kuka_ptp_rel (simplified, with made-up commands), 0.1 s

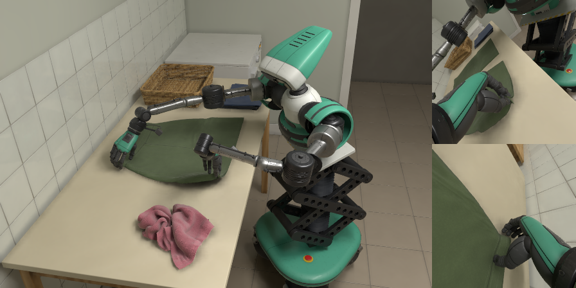R joints 104 15 -81 26 88 -51 -39, 820 -198 17, 20 -23 -95, 75 66 0, 58, tips 15 10 124, 21 83 126, 4 83 126, -13 84 122, -27 86 109. L joints 106 42 -81 86 126 -89 -77, 515 109 69, -1 -3 -100, 55 84 -3, 0, tips 16 -41 124, 22 -55 127, 8 -54 126, -13 -48 122, -27 -49 110. Torso joints 119. Base. Camera 977 1436 1046, -28 -81 -52, -93 35 -4

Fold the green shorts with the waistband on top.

R: GRIP(58.7)
